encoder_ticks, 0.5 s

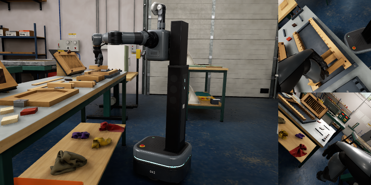R joints -16 54 43 121 86 -93 -23, 402 -481 995, 0 0 -100, 87 50 1, 52, tips 17 12 124, 27 81 125, 6 81 125, -16 81 121. L joints 34 84 -30 124 92 -86 -20, 458 310 948, -20 45 -87, -35 80 49, 0, tips 17 -38 123, 24 -54 125, 6 -54 124, -14 -42 56. Torso joints 618. Base. Camera -726 1844 1051, 46 -87 -17, -88 -47 2
1869,2659,2543,3427,3022,994,1785,52,17,12,124,27,81,125,6,81,125,-16,81,121,2436,3001,1704,3455,3094,1068,1822,0,17,-38,123,24,-54,125,6,-54,124,-14,-42,56,618,0,0,2048

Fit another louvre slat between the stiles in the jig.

1869,2659,2544,3428,3023,994,1786,52,17,12,124,27,82,125,6,82,125,-16,82,121,2679,2720,1487,3312,2962,881,1966,0,20,-61,113,23,-40,119,6,-42,118,-13,-42,56,618,0,0,2048
